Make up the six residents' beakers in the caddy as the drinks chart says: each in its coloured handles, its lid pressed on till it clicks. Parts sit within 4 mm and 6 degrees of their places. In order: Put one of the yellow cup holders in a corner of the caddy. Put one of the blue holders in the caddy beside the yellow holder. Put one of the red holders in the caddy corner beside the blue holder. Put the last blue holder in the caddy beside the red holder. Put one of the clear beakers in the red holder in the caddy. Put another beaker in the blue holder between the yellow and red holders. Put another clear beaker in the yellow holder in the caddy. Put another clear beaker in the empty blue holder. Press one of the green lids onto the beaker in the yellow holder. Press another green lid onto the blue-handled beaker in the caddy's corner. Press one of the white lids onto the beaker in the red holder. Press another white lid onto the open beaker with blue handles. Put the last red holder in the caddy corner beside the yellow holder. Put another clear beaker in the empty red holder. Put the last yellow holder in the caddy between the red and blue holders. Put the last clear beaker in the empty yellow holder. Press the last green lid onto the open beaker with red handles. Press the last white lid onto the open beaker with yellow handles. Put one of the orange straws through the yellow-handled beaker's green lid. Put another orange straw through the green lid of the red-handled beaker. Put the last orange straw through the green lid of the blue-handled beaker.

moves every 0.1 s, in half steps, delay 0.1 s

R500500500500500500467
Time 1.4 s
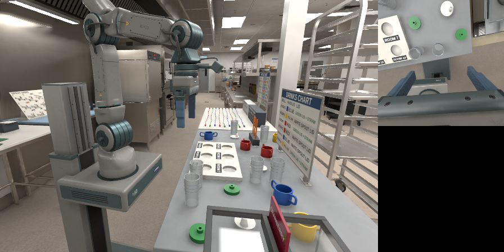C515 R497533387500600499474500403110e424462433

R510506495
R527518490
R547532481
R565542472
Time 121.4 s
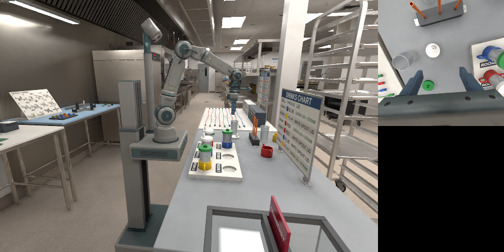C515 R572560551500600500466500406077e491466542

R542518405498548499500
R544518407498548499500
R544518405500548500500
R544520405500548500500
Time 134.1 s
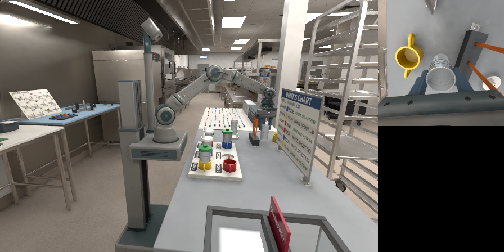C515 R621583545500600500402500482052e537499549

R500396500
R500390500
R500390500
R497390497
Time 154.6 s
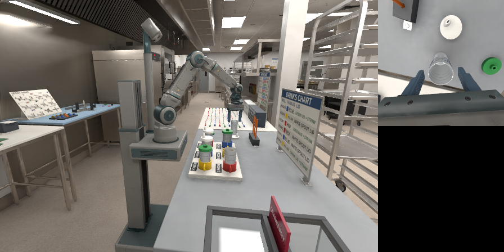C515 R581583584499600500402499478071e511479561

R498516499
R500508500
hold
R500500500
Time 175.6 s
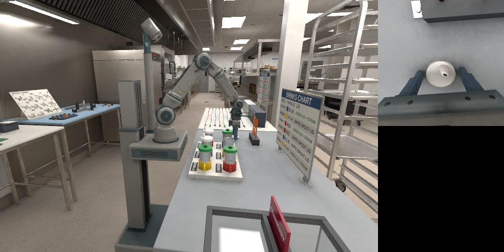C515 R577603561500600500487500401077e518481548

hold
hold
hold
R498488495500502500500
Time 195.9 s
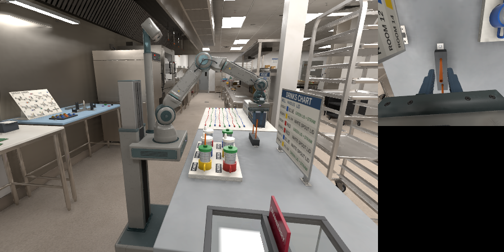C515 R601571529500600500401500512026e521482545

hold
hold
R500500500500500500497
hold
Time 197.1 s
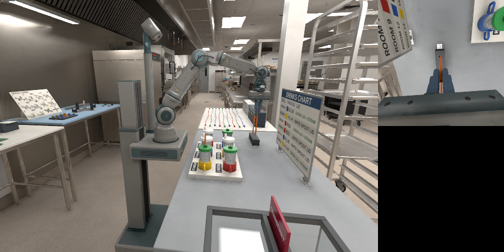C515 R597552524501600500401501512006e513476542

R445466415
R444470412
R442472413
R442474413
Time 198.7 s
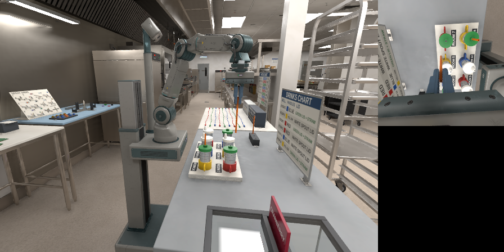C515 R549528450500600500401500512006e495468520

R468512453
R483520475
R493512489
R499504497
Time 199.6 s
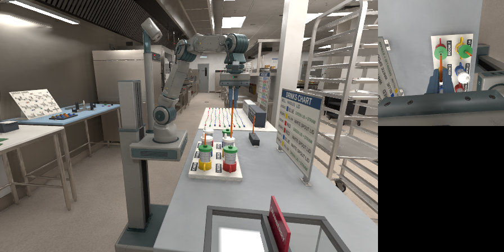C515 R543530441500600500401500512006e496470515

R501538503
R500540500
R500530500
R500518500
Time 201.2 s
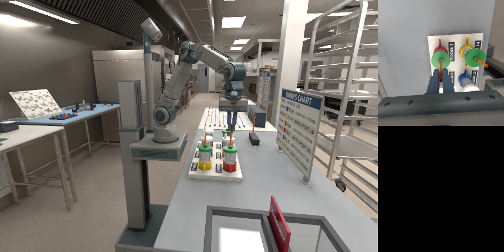C515 R543557441500600500401500512006e501472514

R498548499
R497532501
R500518500
R500508500
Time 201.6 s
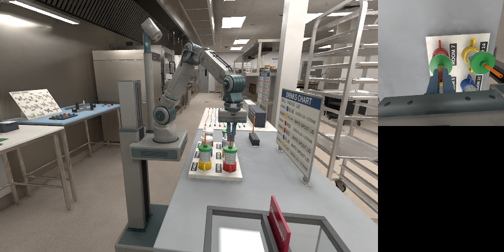C515 R543567441500600500401500512006e505474512

hold
hold
hold
R500500500500500500534
hold
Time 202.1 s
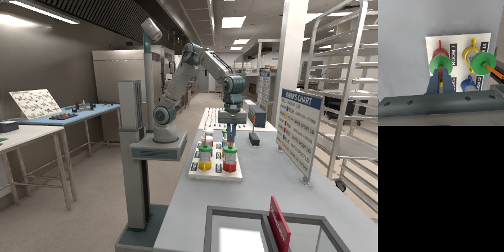C515 R543568441500600500401500512006e505474512

hold
hold
hold
R500486500
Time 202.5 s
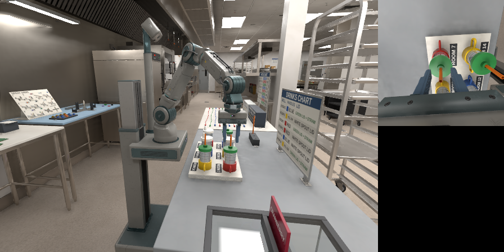C515 R543568441500600500401500512040e505474512

R501466503
R510452519
R524448545
R539460569500498500500
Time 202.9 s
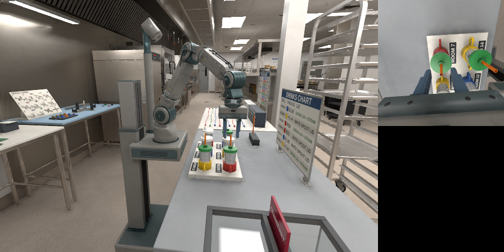C515 R545560444500600500401500512040e501472516

R548482585502496501500
R553498591502496501500
R552500593500496500500
R551500595500496500500
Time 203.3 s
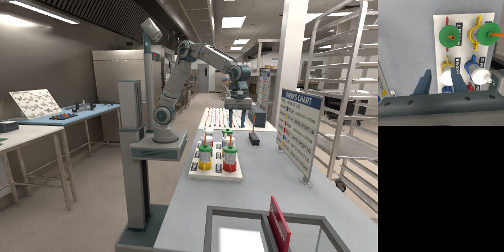C515 R555556462500600500400500510040e498469524

R551500595500496500500
R552500593500494500500
R552500593500494500500
R552500593502496501500
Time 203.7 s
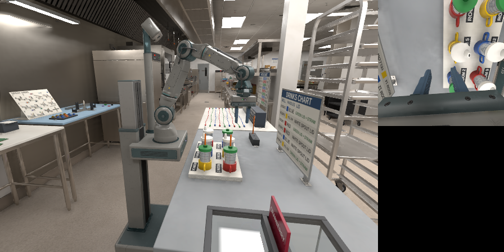C515 R565556481500600500400500506040e498468529

R552502593502496501500
R552502593500494500500
R552500593500494500500
R552500593500496500500
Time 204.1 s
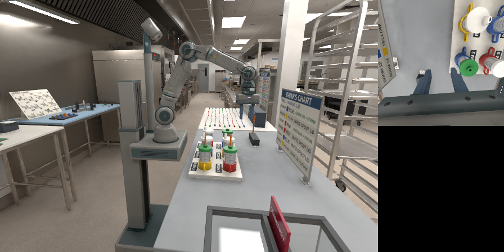C515 R576556501500600500400500503040e501469534

R552500593501496498500
R552500593501494498500
R550500592502494501500
R552502593502496501500
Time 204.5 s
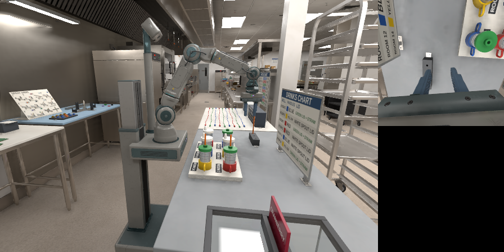C515 R589556524500600500400500498040e508473542

R552502593500496500500
R550502592500496500500
R549504590
R542512572501498498500
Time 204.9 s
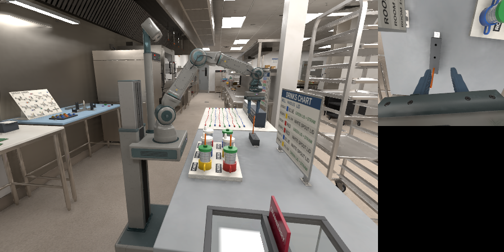C515 R600557544499600500400499496040e516479550

R529522551
R514520526
R505510510
hold
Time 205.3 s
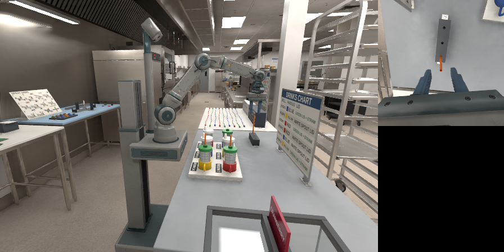C515 R605560554500600500400500495040e520483553

hold
hold
hold
R498512499500500500486
R497526501
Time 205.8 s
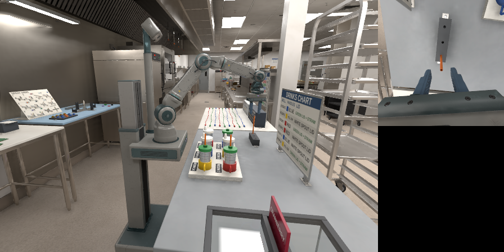C515 R605561554500600500400500495035e520483553

R499536502
R499538502
R498532499
R498524499
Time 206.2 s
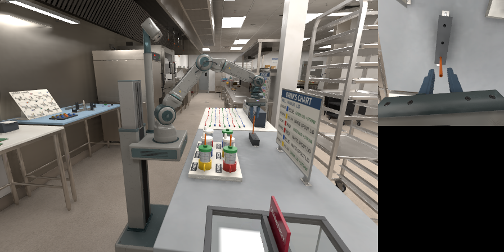C515 R605569554500600500400500495026e521484553

R500516500
R501510498
hold
R500500500
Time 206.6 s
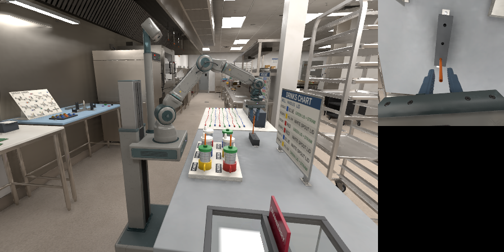C515 R605571554500600500400500495026e522485554

hold
hold
R500500500500498500481
hold
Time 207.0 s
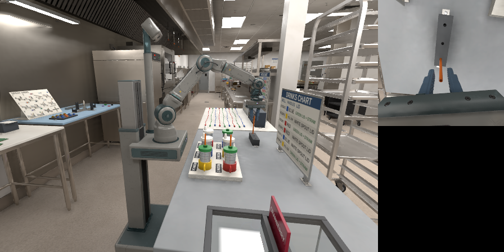C515 R605571554500600500400500494024e522485554

R500498500500500500500
R500498500500500500497
hold
hold
R501498498500500500507
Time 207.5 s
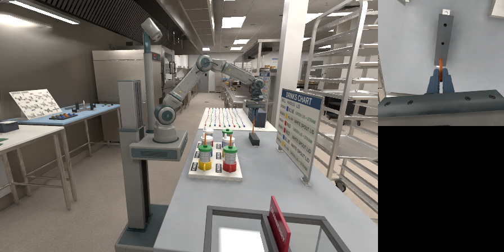C515 R605571554500600500400500494006e522485554

R499478497
R498454499
R496426499
R491410490
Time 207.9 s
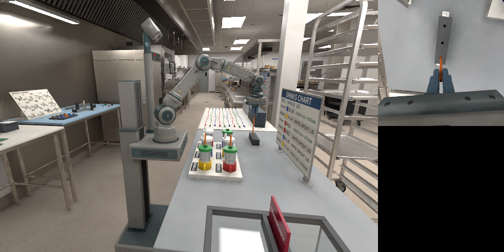C515 R605564554500600500400500494006e521483553

R466418469
R444436448
R431448437
R425456435
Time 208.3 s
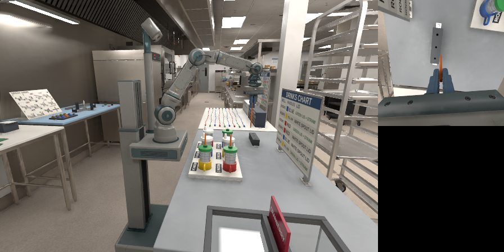C515 R594547544500600500400501494006e508474547

R424460433
R426460433
R426460433
R426460433
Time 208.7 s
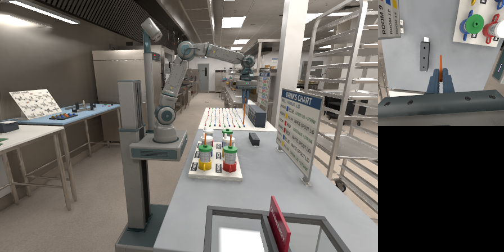C515 R578538530500600500400500494006e492466540

R424458433
R426460433
R428462434
R431468437
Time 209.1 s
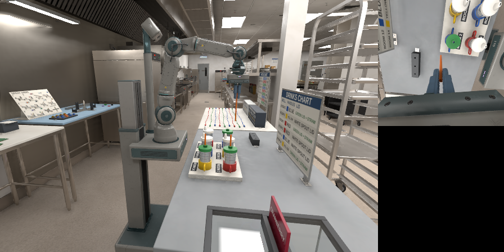C515 R564531517500600500400500494006e480463535

R447490452
R466512469
R486516486
hold
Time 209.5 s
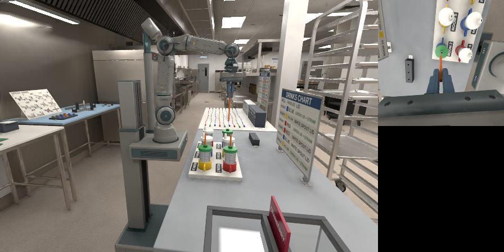C515 R553530508500600500400500494006e470462532

hold
hold
R499514502
R497530501
R497540501
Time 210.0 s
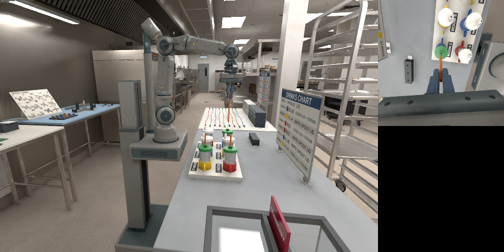C515 R553531508500600500400500494006e470462531

R500542500
R500532500
R500520500
R498512499
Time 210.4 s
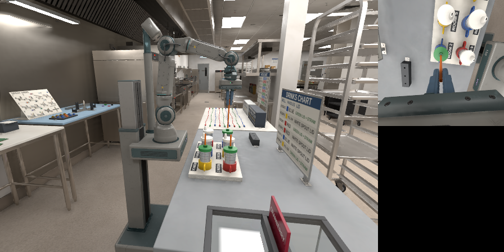C515 R553539508500600500400500494006e471462532

R500508500
hold
hold
hold
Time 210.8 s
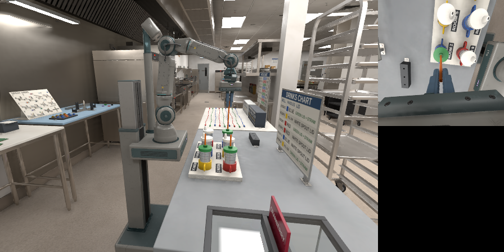C515 R553541508500600500400500494006e472462532

R500512500
R500528500
R498550499
R498566499
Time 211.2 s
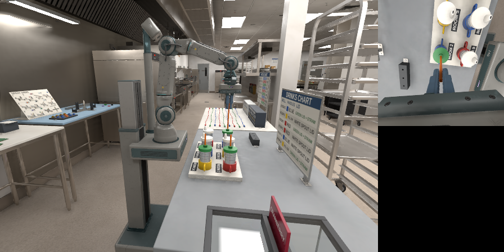C515 R553546508500600500400500494006e473462532

R501574498
R501572498
R500562500
R500548500
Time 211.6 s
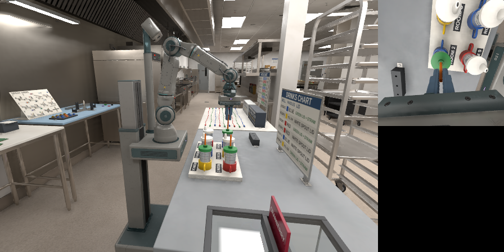C515 R553561508500600500400500494006e479463533

R500532500
R500518500
R498508499
hold
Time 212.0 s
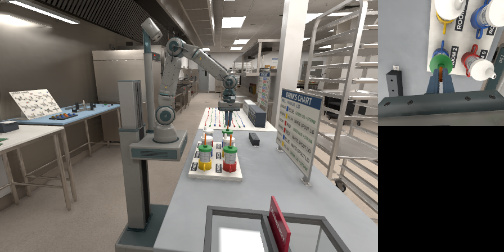C515 R553568508500600500400500494006e483464533

R500500500
hold
R500500500500500500540
R500500500500500500540
R500500500500500500540
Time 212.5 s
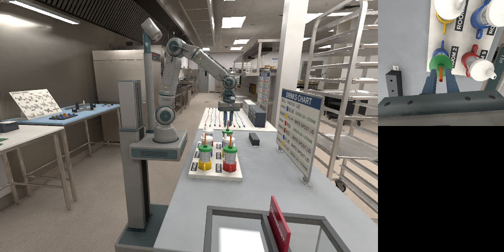C515 R553568508500600500400500494033e483464533

R500498500500500500514
hold
R500500500
R500498500
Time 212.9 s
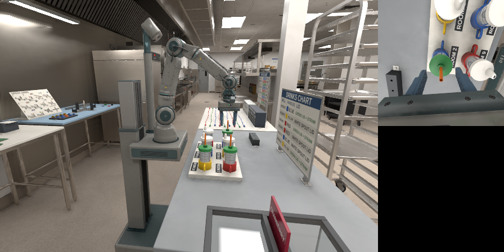C515 R553567508500600500400500494060e483464533

R500482500
R501460498
R500438489500502500500
R500424477500506500500
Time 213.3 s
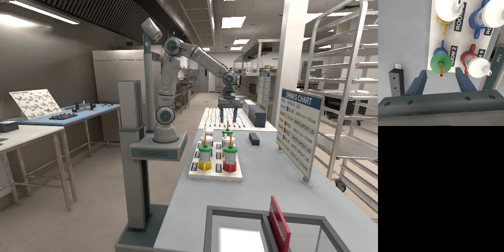C515 R553562507500600500400500494060e480463533

R500426453500512500500
R500434434500516500500
R500442423500520500500
R499446419500522500500
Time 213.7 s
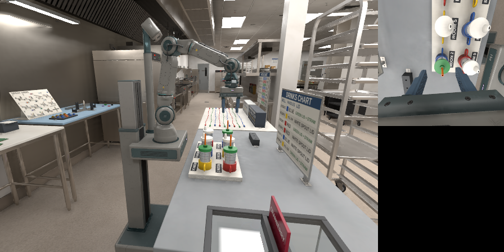C515 R553546496500600500400500504060e476462531

R498448416500524500500
R500448417499524502500
R500450422499520502500e543510494
R499454425500518500500e543512494
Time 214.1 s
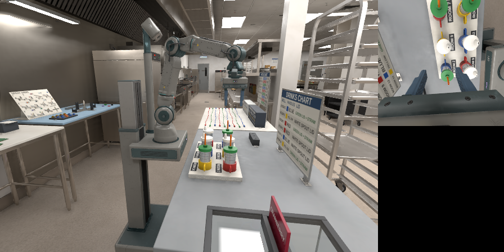C515 R553534478500600500402500522060e482463529

R499462442500512500500
R498474457500508500500
R499486478
R500496494
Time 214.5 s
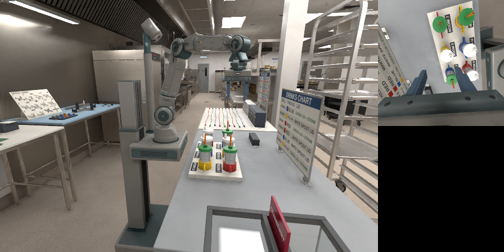C515 R552527466500600501405500530060e490466527

hold
hold
hold
hold
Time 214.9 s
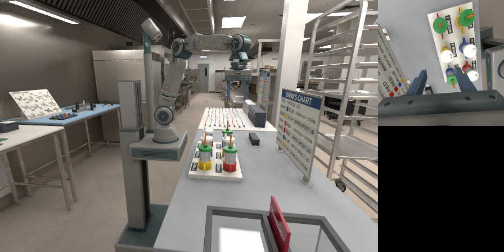C515 R553527466500600501405500530060e490466527

hold
hold
hold
hold
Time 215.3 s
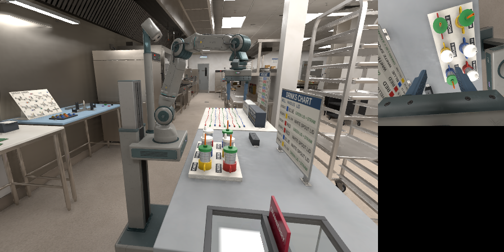C515 R553527466500600501405500530060e490466527

done
